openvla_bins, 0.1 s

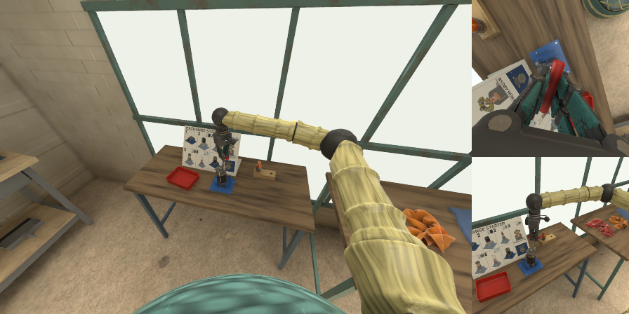R -67 -7 871, 0 76 65, -82 37 -43, 14. Camera 822, 0 -76 -64

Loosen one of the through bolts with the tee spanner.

128 128 128 127 99 103 0
